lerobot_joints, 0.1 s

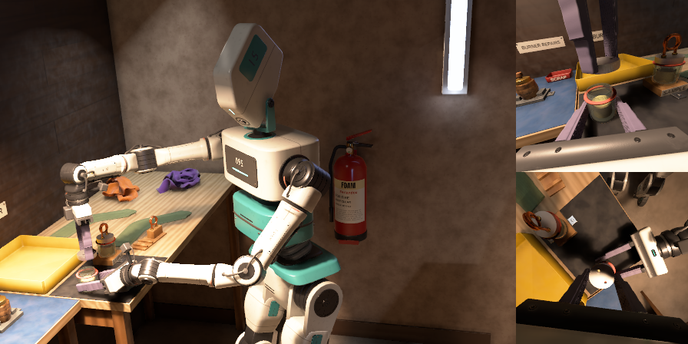R joints 86 18 -73 52 -103 100 -148, 613 -183 122, 0 0 -100, 2 100 0, 58. L joints 39 -1 -49 62 -119 23 -35, 625 -174 22, 55 -78 -31, -82 -57 0, 61. Torso joints 387. Base. Camera 954 1556 921, -46 -83 -32, -86 50 -6
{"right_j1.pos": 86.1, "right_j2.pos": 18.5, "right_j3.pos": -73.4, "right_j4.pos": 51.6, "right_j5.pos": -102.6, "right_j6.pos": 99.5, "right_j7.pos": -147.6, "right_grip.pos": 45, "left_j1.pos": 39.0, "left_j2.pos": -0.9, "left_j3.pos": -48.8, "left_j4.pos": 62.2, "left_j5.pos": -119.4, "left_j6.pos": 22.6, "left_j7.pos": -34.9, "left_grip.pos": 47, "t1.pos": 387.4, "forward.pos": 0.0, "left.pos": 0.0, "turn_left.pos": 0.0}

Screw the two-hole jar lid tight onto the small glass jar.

{"right_j1.pos": 86.2, "right_j2.pos": 15.0, "right_j3.pos": -74.3, "right_j4.pos": 45.6, "right_j5.pos": -103.1, "right_j6.pos": 97.8, "right_j7.pos": -154.8, "right_grip.pos": 43, "left_j1.pos": 39.0, "left_j2.pos": -0.8, "left_j3.pos": -48.8, "left_j4.pos": 62.2, "left_j5.pos": -119.4, "left_j6.pos": 22.6, "left_j7.pos": -34.9, "left_grip.pos": 44, "t1.pos": 387.4, "forward.pos": 0.0, "left.pos": 0.0, "turn_left.pos": 0.0}
